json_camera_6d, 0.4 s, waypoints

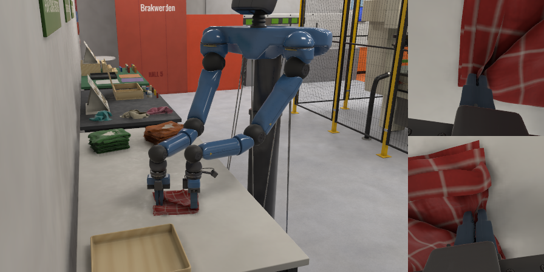R -192 285 1653, 0 95 32, -100 2 -6, 7. L -42 289 1602, 0 97 25, -5 -24 97, 2. Base. Camera 800, 0 -95 -31
{"right": {"position": [-0.192, 0.285, 1.653], "rotation": [0.059, 0.315, -0.947, -0.998, 0.016, -0.057], "gripper": 0.007}, "left": {"position": [-0.042, 0.289, 1.602], "rotation": [-0.999, 0.016, -0.052, -0.054, -0.245, 0.968], "gripper": 0.002}, "base": [0.000, 0.000, 0.000]}

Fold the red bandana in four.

{"right": {"position": [-0.192, 0.285, 1.653], "rotation": [0.062, 0.310, -0.949, -0.998, 0.025, -0.057], "gripper": 0.002}, "left": {"position": [-0.042, 0.290, 1.602], "rotation": [-0.998, 0.028, -0.061, -0.066, -0.244, 0.968], "gripper": 0.001}, "base": [0.000, 0.000, 0.000]}
